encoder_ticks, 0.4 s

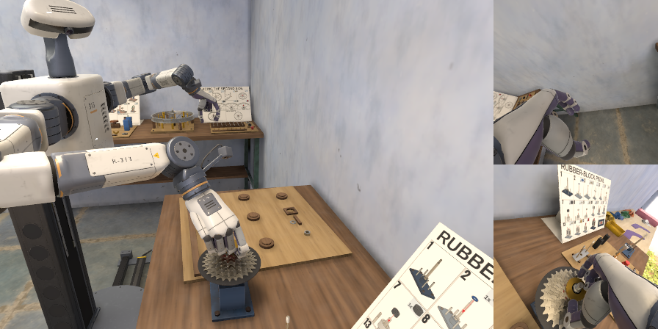R joints 85 79 -91 114 49 -78 103, 527 -451 135, 17 12 -98, 52 -85 -1, 26, tips 15 18 107, 17 75 107, 6 44 67, -10 41 60, -21 41 54. L joints 97 79 -83 129 63 -92 77, 467 361 237, 1 -1 -100, -87 -50 -1, 55, tips 15 -12 124, 24 -82 125, 7 -82 125, -10 -40 66, -21 -39 59. Torso joints 681. Base. Camera 513 -963 526, 9 93 -36, 100 -9 0
3012,2951,1014,3342,2600,1160,3219,26,15,18,107,17,75,107,6,44,67,-10,41,60,-21,41,54,3149,2949,1103,3517,2765,1005,2929,55,15,-12,124,24,-82,125,7,-82,125,-10,-40,66,-21,-39,59,681,0,0,2048

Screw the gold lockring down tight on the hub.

2988,3044,1036,3268,2864,1497,2565,26,16,18,107,17,74,107,6,44,72,-10,41,62,-21,39,57,3150,2950,1102,3517,2764,1005,2929,56,15,-12,124,24,-82,125,7,-82,125,-10,-40,66,-21,-40,59,681,0,0,2048
